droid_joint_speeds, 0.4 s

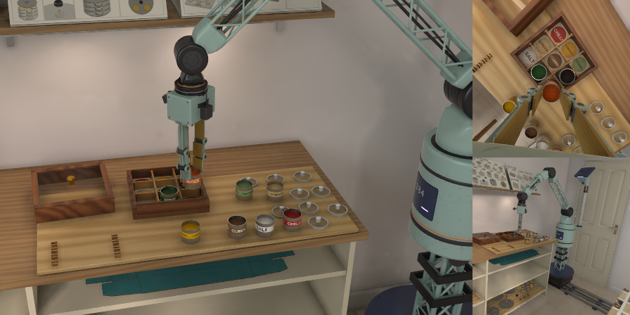R joints 5 43 92 0 45 42, 867 -67 142, 0 0 -100, -73 -68 0, 49. Torso joints 158. Camera 1190 1565 1066, -24 -85 -47, -97 26 2

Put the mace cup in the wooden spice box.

[0.00, 0.04, 0.01, 0.00, -0.05, 0.00, 0.77, 0.000]
